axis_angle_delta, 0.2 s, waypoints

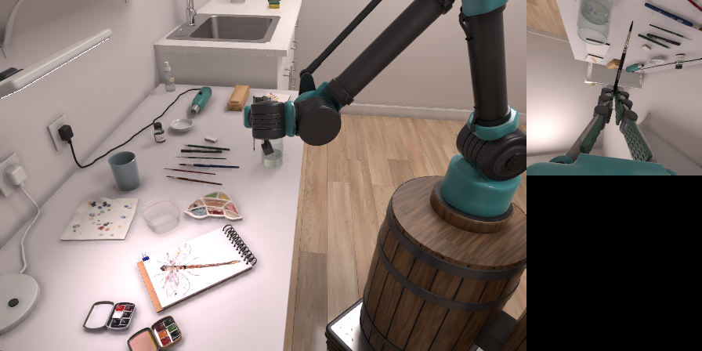R 693 338 211, 81 -44 -39, 50 86 8, 4. Camera -58 871 668, 65 -48 -59, -60 -80 0

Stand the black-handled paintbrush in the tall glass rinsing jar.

position: 1.8 -4.2 1.0; rotation: -0.72 -0.68 -0.11 9.2; gripper: 0.0
